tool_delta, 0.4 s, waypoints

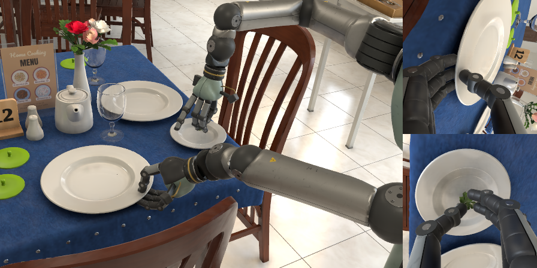R 64 683 1138, -14 98 -14, -60 -20 -77, 8, tips 0 -13 145, 23 6 146, 0 13 147, -23 80 145. L -76 693 846, -76 59 28, -55 -81 22, 1, tips 0 -7 141, 23 -26 146, 0 -26 146, -23 -26 146. Camera 731, 5 53 84, 100 -9 0

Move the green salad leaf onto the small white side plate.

R498502501500500500492t500509497i500496498m500493497r500500500 L500500500500500500499t500499500i500502499m500502499r500501500
